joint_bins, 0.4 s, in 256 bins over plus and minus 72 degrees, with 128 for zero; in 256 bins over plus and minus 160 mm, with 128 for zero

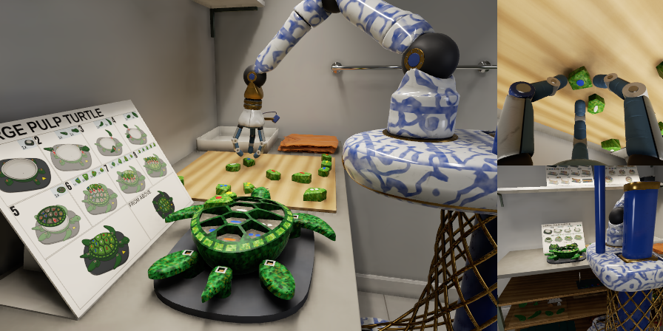R joints 48 53 28 94 -34 37 -97, 525 -232 857, 8 1 -100, -7 100 0, 43, tips 0 -29 146, 25 15 147, -25 15 146. Torso joints 591. Base. Camera 272 847 1149, 22 -93 -29, -97 -23 -1

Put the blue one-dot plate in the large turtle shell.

124 132 123 127 129 124 138 76 128 128 128 128 128 128 128 128 128 128 128 128 128
